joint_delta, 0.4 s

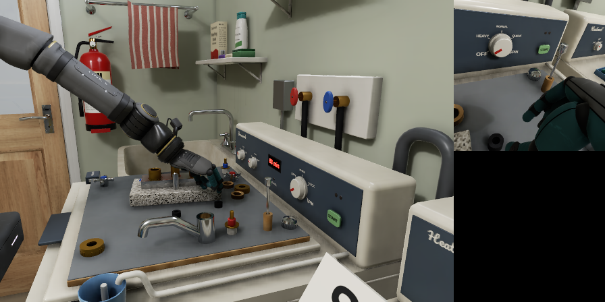R joints -23 25 -15 106 -61 19 129, 599 44 72, 40 29 -87, 58 -81 0, 18, tips 13 18 104, 13 60 105, 5 36 62. Torso joints 578. Base. Camera 414 -615 335, 31 92 -25, 95 -32 0

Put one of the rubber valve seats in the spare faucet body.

R494508493498490493513503t500498500i499503500m500500500 B500500500
